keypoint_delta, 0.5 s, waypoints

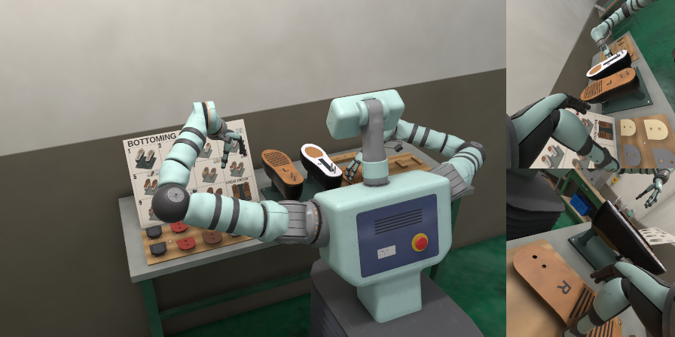R 366 868 1393, 0 100 0, -94 0 -33, 81, tips 12 -10 103, 18 88 104, 3 88 105. L -84 664 1185, 0 100 0, -58 0 -82, 81, tips 13 10 103, 18 -89 104, 3 -90 105. Base. Camera 913, -2 51 86, 100 4 0

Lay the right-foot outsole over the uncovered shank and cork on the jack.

R499525500t500500500i500500500m500500500 L500500500500500500501500500t500500500i500500500m500500500 B500500499
